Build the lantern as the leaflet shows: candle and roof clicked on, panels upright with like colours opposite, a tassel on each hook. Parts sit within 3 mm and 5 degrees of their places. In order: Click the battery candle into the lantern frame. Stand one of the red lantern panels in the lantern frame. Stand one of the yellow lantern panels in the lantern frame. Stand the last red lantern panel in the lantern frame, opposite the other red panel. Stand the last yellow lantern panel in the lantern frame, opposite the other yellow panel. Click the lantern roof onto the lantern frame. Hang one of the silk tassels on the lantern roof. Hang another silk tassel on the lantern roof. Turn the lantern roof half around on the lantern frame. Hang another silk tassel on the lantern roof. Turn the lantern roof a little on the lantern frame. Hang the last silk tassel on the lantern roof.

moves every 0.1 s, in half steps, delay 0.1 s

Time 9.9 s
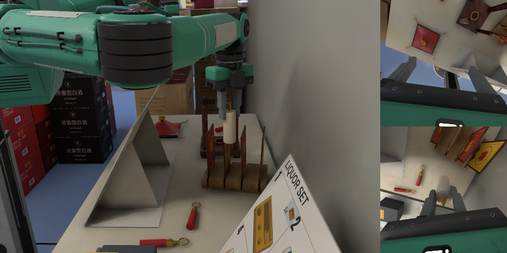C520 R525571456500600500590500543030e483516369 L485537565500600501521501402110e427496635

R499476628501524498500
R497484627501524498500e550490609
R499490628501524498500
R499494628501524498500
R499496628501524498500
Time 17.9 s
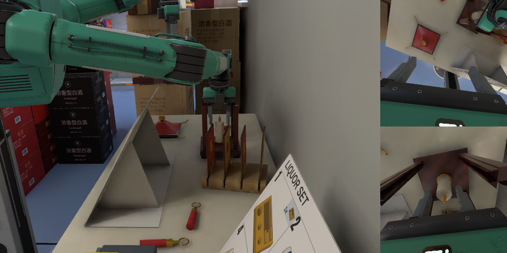C520 R525605538499600500600501496050e497535449 L485537565500600500521500402110e427496635

R497414497
R499408497
R496408494
R492410473500504500500
R488420447500508500495
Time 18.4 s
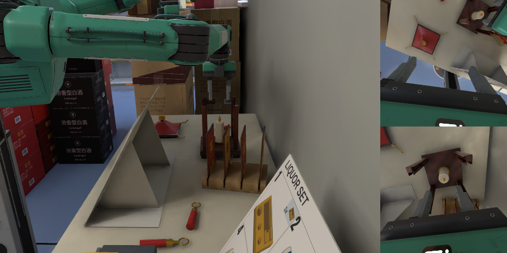C520 R524582537499600500600501495050e500523446 L485537565500600500521500402110e427496635

R485446410500512500500
R481476385500512500492
R478496370499512502500
R476506370499514502494
R476520374499514502500
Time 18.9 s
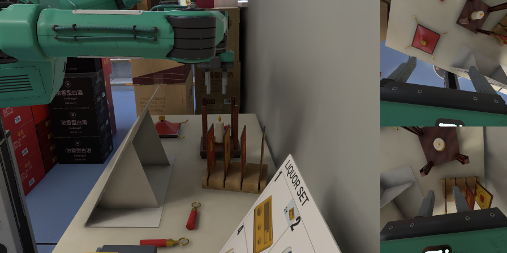C520 R520572511500600500599500485032e502517422 L485537565500600500521500402110e427496635

R478536381499512502500
R482554402497510501500
R487562429498508499500
R491552461500506500500
R495532482
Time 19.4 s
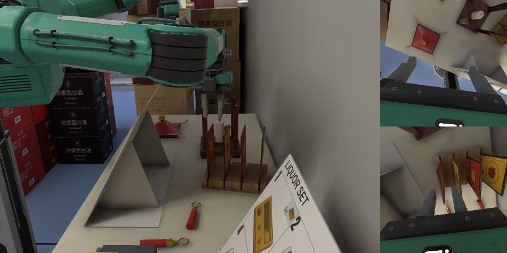C520 R516584486500600500597500476032e496522396 L485537565500600501521501402110e427496635

R496514494
hold
hold
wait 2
R497498501
R499498502
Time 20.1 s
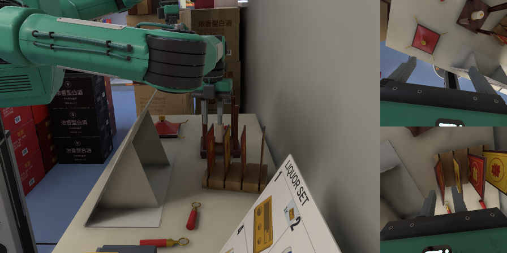C520 R516587485500600500597500475032e495524393 L485537565500600501521501402110e427496635

hold
hold
hold
R491518500
R487538501
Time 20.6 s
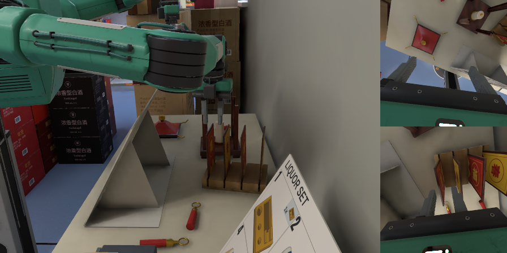C520 R516588485500600500597500475032e495525394 L485537565500600501521501402110e427496635

R489550500
R496550500
R496542498
R499526497
R499512497
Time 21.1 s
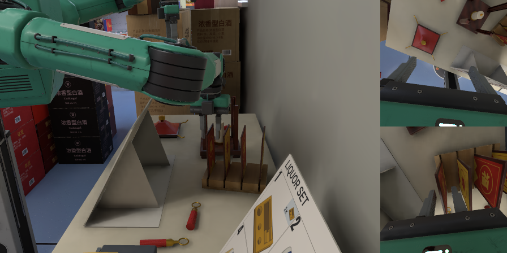C520 R515600485500600500597500475032e495530395 L485537565500600501521501402110e427496635

hold
hold
R498498499500500500468
hold
hold
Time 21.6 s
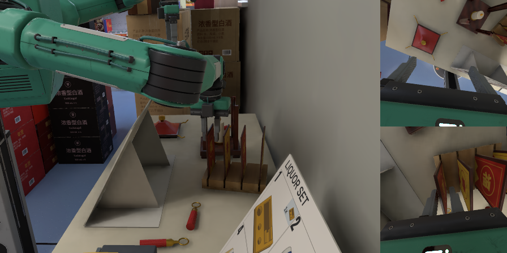C520 R515601485500600500597500475013e495531395 L485537565500600501521501402110e427496635

hold
hold
hold
R498470499
R498440499e505468498
R497412501e507454499
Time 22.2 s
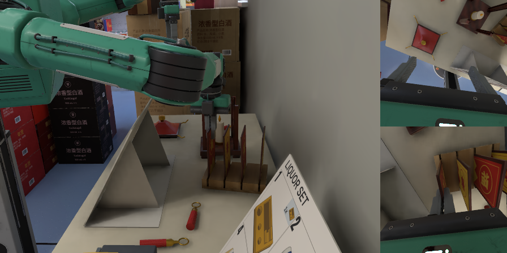C520 R515597485500600500597500475003e495530394 L485537565500600501521501402110e427496635

R498394504
R498380504
R500372504500506500500
R500368509500530500500
R500370515500554500500
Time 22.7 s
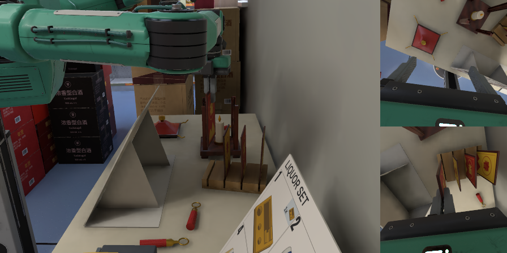C520 R515568486500600500596500471003e496517394 L485537565500600501521501402110e427496635

R505386533500570500500e512440542
R511404550500578500500e515444561
R516432573500580500500e518458584
R522460590500580500500e517468597
R523490602498580499500e513484604
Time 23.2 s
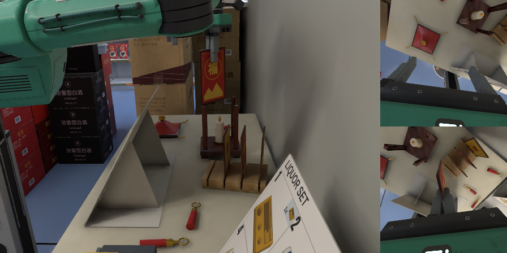C520 R518543500499600500557500418003e499502406 L485537565500600501521501402110e427496635

R523510602501578498500
R520534589501568498500
R517548566501554498500
R508542536501534498500
R501526512501518498500
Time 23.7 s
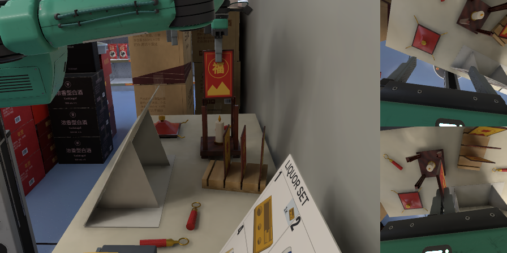C520 R524549523499600499500499400003e502502431 L485537565500600500521500402110e427496635

R498510499
R499502497
hold
hold
R500506496
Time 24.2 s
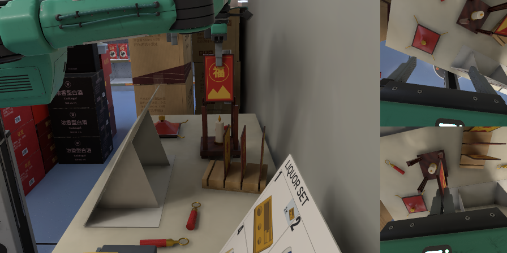C520 R524552524499600500495500400003e502503433 L485537565500600500521500402110e427496635

R501512494503498499500
R501516494
R500518496
R499520497
R498524499
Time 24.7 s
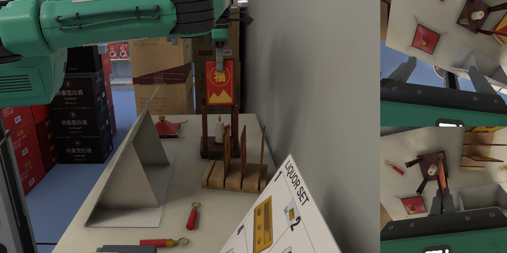C520 R524556523500600501496501400003e502505432 L485537565500600500521501402110e427496635

R496534498
R496548498
R499564497
R499574497
R498578499
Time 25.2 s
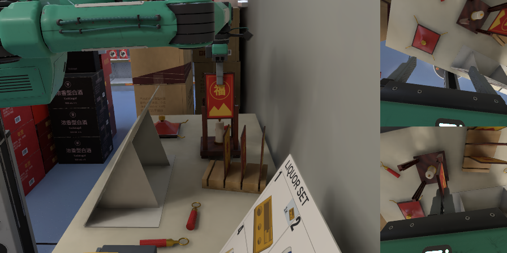C520 R524569523500600500496500400003e502511432 L485537565500600500521500402110e427496635

R498580499
R498578499
R498576499
R498564499
R498546499
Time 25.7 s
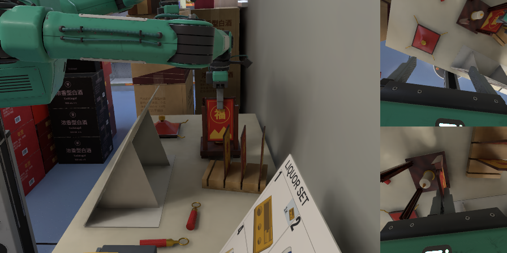C520 R524590523499600500496500400003e502522432 L485537565500600501521501402110e427496635

R498530499
R498518499
R498506499
hold
hold
R498502499500500500519
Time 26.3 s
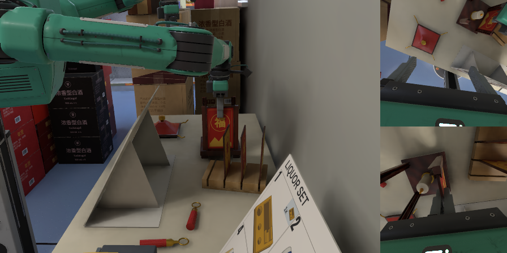C520 R524596523499600501496501400003e501526433 L485537565500600501521501402110e427496635

hold
hold
hold
hold
hold
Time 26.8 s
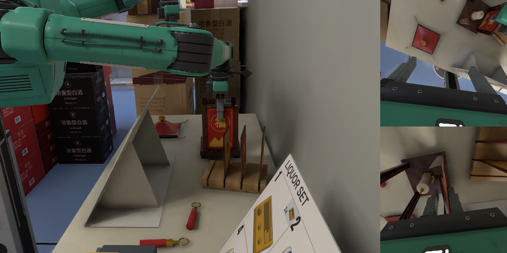C520 R524596524499600501496501400022e501527433 L485537565500600500521500402110e427496635

hold
hold
hold
R499468497
R498436495500496500500
R497408492500482500500
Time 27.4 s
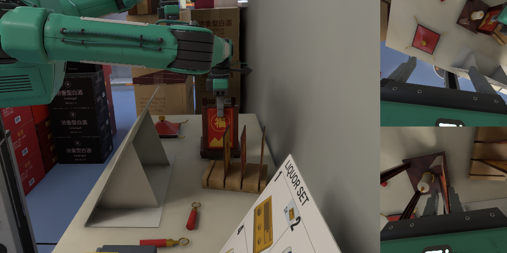C520 R524592524499600501496501400022e501526433 L485537565500600500521500402110e427496635

R496404483500464500503
R501426448500442500500
R504462412500428500505
R505486393500422500500
R504496395500420500504
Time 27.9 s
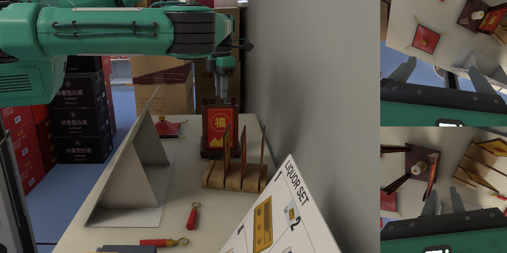C520 R525575511500600501542500409027e502515422 L485537565500600500521500402110e427496635

R503508399499420502500
R502522405499420502500
R502542416500426500500
R504558430500434500500
R502552455498454499500
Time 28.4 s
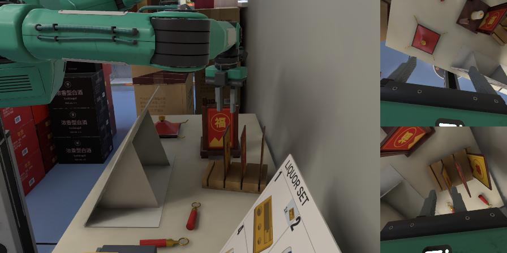C520 R527581486500600501591500458031e498517398 L485537565500600500521500402110e427496635

R501534478500474500500
R498516495500488500500
hold
hold
hold
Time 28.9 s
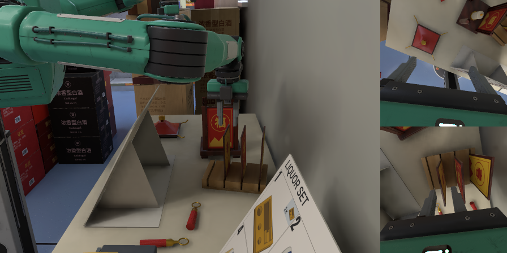C520 R527588482500600501597500475031e496521394 L485537565500600501521501402110e427496635

R496518498e502500505
R495538498e501512507
R496548498
R498548499
R498538499
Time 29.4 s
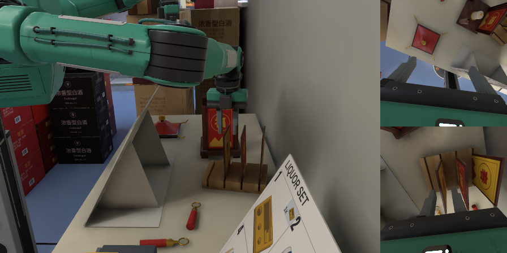C520 R527596482500600501597500475031e496523394 L485537565500600501521501402110e427496635

R498524499
R498510499
hold
hold
R496498498500500500469
hold
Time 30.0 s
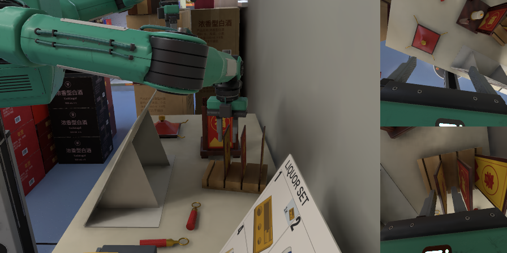C520 R527601482500600501597500475031e496526395 L485537565500600501521501402110e427496635

R498498499
hold
hold
hold
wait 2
R498472499
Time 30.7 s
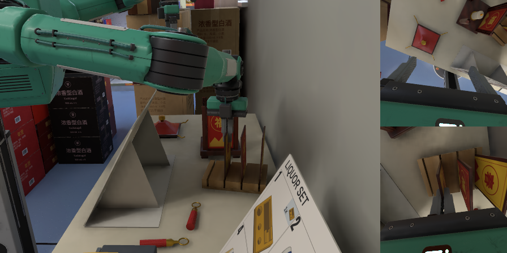C520 R527601482500600501597500475003e496526395 L485537565500600501521501402110e427496635

R498444499
R497416501500498500500
R497400501500496500500
R498384504500494500500
R499376506500494500500
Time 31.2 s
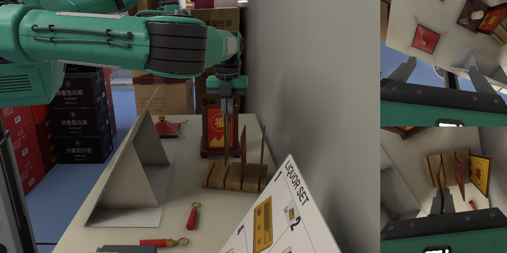C520 R527582482500600501597500477003e496519394 L485537565500600501521501402110e427496635

R500374511500494500500
R501376518499492502500e507438525
R507386540499490502500
R513400565500490500500
R519428591500492500500
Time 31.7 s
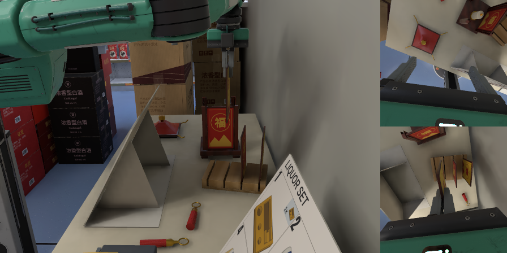C520 R528551489500600500599500484003e497503398 L485537565500600501521501402110e427496635

R523456608500492500500
R525480618501492498500
R525496618501492498500
R526512616501492498500
R524524611501492498500
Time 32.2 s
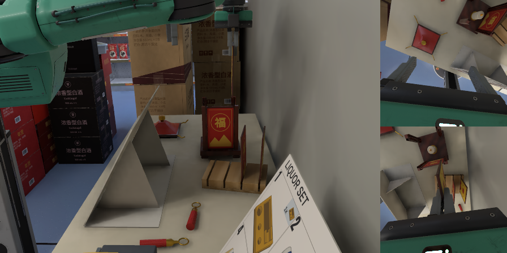C520 R535543519499600500600501492003e501498428 L485537565500600501521501402110e427496635

R519536587502494496500
R513542560502496496500
R509534530
R503520508
hold
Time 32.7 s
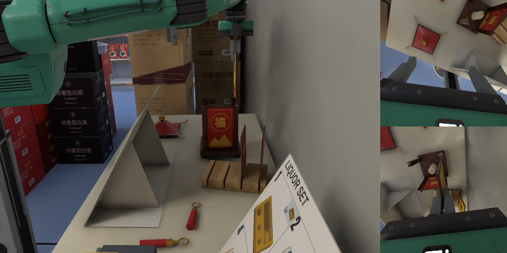C520 R539552537500600500600500496003e499502451 L485537565500600500521500402110e427496635

hold
hold
hold
R497506497
R498514495499500502500
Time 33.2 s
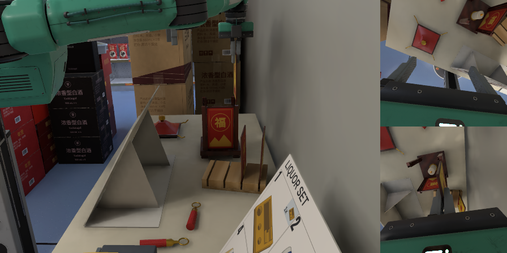C520 R539553537500600500600500496003e499502451 L485537565500600500521500402110e427496635

R498518495
R498518495
R497520497
R497524497
R497540497
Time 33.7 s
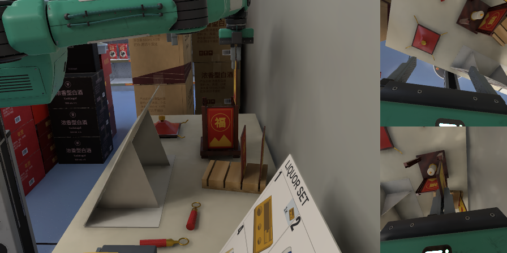C520 R539558537499600500600501496003e499505451 L485537565500600500521500402110e427496635

R497556497
R497568497
R496574498
R496574498
R497572497
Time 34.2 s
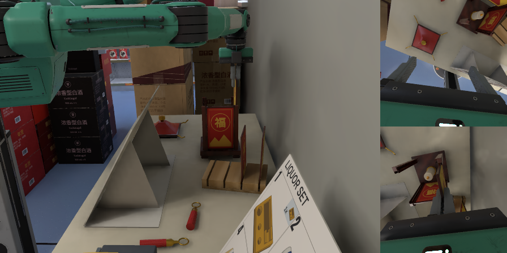C520 R539575537499600500600501496003e499513451 L485537565500600500521500402110e427496635

R497574497
R497570497
R497556497
R497540497
R499524497
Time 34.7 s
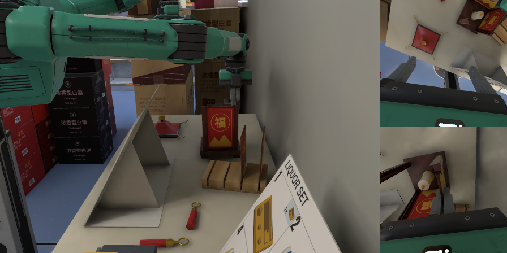C520 R538593537499600500600501496003e498523452 L485537565500600500521500402110e427496635

R497516497
hold
R496502498
hold
hold
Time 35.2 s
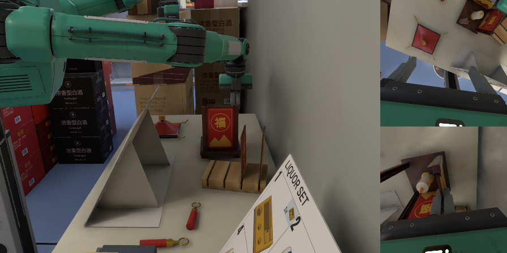C520 R538596536499600500600501496003e498525453 L485537565500600501521501402110e427496635

R496502498500500500519
hold
R499500497
hold
hold
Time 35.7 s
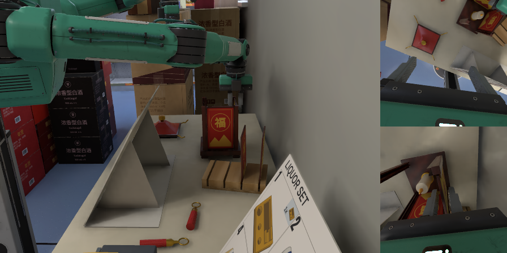C520 R539596537499600500600501496022e498526453 L485537565500600500521500402110e427496635

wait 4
R497498497
hold
hold
R497498497
hold
hold
R499470497
R499440497
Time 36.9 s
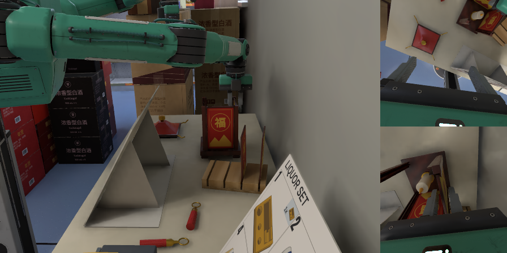C520 R538596536499600500600501496022e498525453 L485537565500600500521500402110e427496635

R498414495
R496410485501502498500
R496426448501506498500
R498452410500510500504
R501476383499512502500
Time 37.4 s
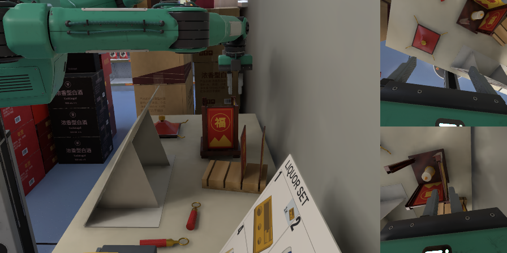C520 R538577532501600501600499494022e501515445 L485537565500600500521500402110e427496635

R501492374499512502503
R499500373500512500500
R498506375500512500503
R496518378499512502500
R497534383499510502500
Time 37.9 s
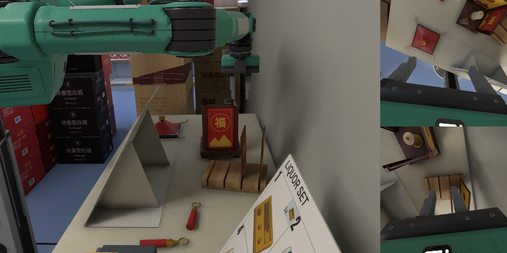C520 R539575501501600501599499483032e501514414 L485537565500600500521500402110e427496635

R498548405499508502500e483518429
R497556431500508500500e486518452
R498544460e490522474
R499524482500502500500e497512492
R498512495e502508505
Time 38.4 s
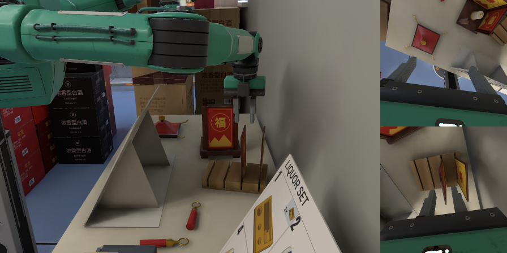C520 R539586479501600501597499476032e497518396 L485536565500600501521501402110e427496635

R498502499
hold
hold
R496518498
R497538501499502502500
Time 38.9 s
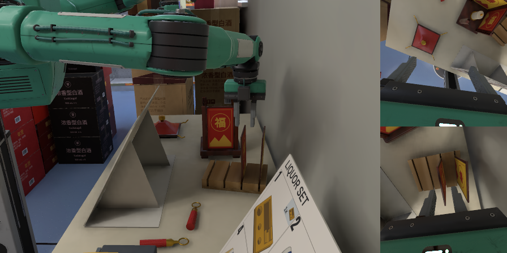C520 R539588479500600501597500476032e497519395 L485537565500600501521501402110e427496635

R497550501
R497548501
R496538498
R498522499
R498510499
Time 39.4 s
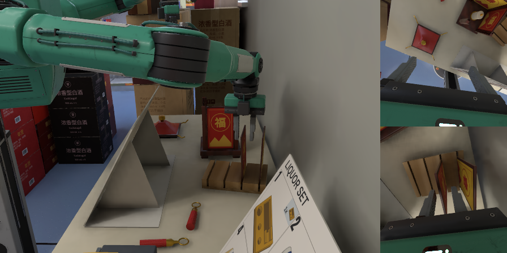C520 R539599479499600500597501475032e497524397 L485537565500600501521501402110e427496635

hold
hold
R498498499501500498468
hold
R496498498500500500500
hold
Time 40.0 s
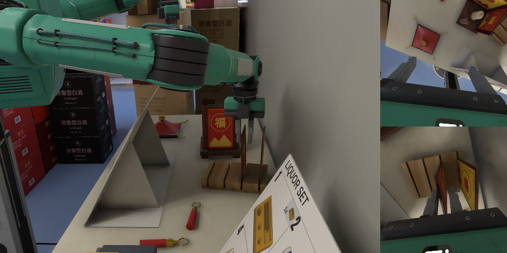C520 R539601479500600500597500475011e497525397 L485537565500600501521501402110e427496635

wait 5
R497498501
hold
hold
hold
R498472499
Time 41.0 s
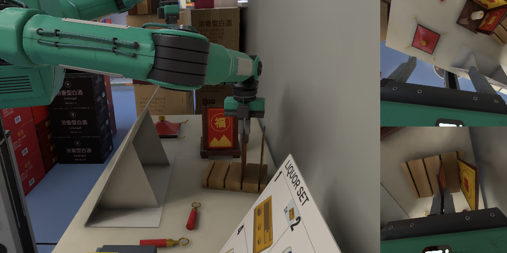C520 R539601479500600500597500475003e497525397 L485537565500600501521501402110e427496635

R497444501500502500500
R497414501500512500500
R497398503500522500500
R497380503500532500500
R497374507500538500500
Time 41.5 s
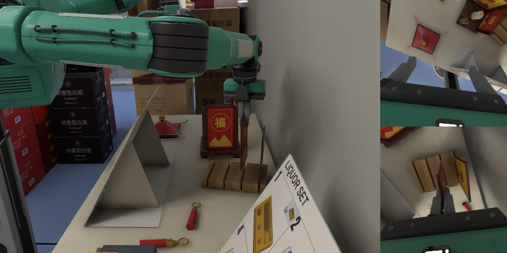C520 R539585480500600500594500467003e497518396 L485537565500600501521501402110e427496635

R495374515500542500500e505440518
R492376527499546502500e507438529
R488390552499548502500e511446551
R483410580500548500500e514454574
R479434602500548500500
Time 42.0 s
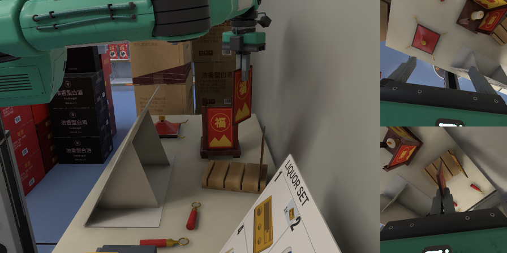C520 R537553486499600500574501433003e498502401 L485537565500600501521501402110e427496635

R477456617500548500500
R475478622500548500500
R475490622501548498500
R475500622501548498500
R475506622501546498500
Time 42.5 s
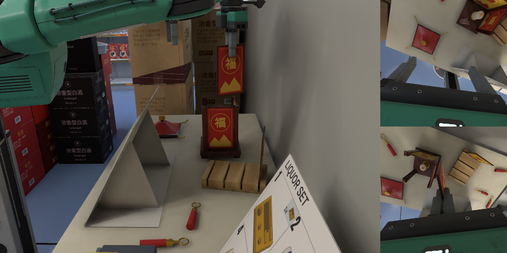C520 R531543520499600500534500406003e501495435 L485537565500600501521501402110e427496635

R474516620501542498500
R477526612501538498500
R482534586501530498500
R488536558501522498500
R494528528503512499500
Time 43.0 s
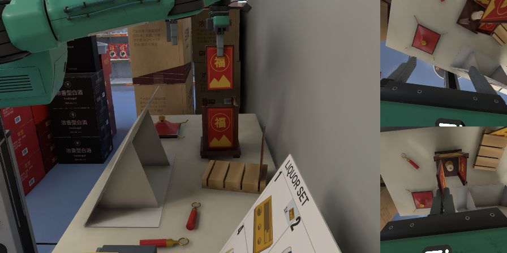C520 R526548547499600499502499400003e496497458 L485537566500600500521500402110e427496635

R496516509503506499500
hold
hold
hold
R499506497
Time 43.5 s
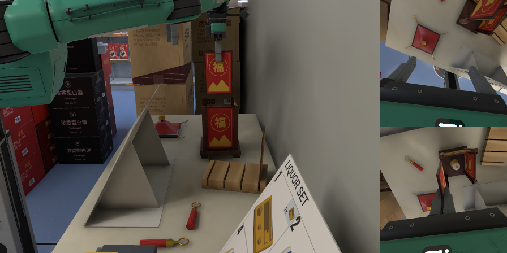C520 R525553551500600501496501400003e495500462 L485537565500600501521501402110e427496635

R500514496499498502500
R501520494
R498522495
R498528495
R497538497
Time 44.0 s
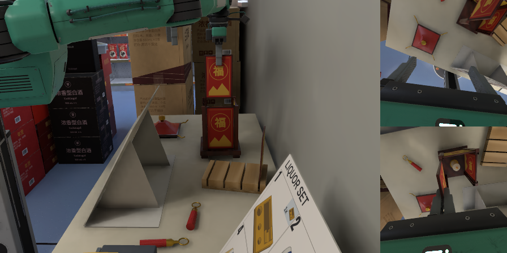C520 R525557551499600500497500400003e496502462 L485537565500600500521500402110e427496635

R497558497
R497574497
R497582497
R497582497
R497582497
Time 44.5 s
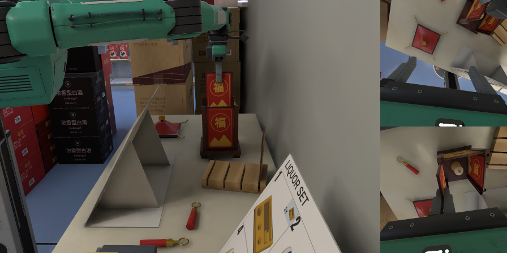C520 R525574551499600500497500400003e496511462 L485537565500600500521500402110e427496635

R497580497
R497566497
R497550497
R497532497
R497520497
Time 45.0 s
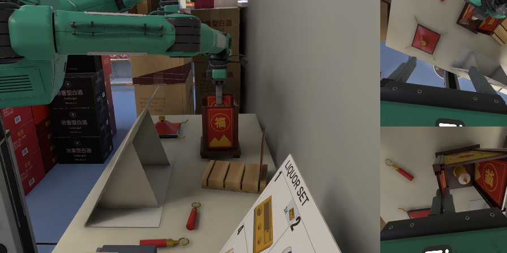C520 R525593551499600500497500400003e495521463 L485537565500600500521500402110e427496635

hold
hold
R500502496
hold
R499502497500500500519
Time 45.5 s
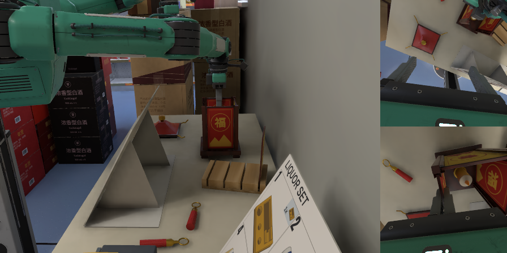C520 R525595551499600500497500400003e495523463 L485537565500600500521500402110e427496635

hold
hold
R497496497
hold
hold
